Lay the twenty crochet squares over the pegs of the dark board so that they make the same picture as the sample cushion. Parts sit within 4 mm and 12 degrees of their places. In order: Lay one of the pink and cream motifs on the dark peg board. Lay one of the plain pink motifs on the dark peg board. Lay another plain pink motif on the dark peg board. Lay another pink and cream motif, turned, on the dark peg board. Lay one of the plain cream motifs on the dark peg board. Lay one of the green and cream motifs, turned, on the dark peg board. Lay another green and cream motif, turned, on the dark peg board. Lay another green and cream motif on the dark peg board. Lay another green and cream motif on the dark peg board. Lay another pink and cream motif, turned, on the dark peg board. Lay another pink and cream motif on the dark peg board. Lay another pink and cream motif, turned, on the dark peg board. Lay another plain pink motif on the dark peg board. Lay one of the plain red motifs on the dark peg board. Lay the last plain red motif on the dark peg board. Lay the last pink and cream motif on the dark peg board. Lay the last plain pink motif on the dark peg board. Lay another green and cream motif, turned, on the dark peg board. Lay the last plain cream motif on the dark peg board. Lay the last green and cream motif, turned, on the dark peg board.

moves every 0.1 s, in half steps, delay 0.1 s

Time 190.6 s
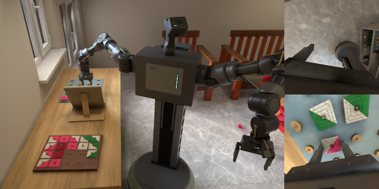C533 R383739664500600500400500494055e432633651 L614690412500600500407500536110e648591456

R483458473
R469460451
R457466430
R444476410e460496478
R436484394e449502471
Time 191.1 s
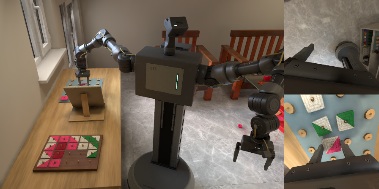C533 R378730656500600500400500495055e430626648 L614690412500600500407500536110e648591456

R433492381e439508463
R436496378
R437500377
R442500376
R445500374
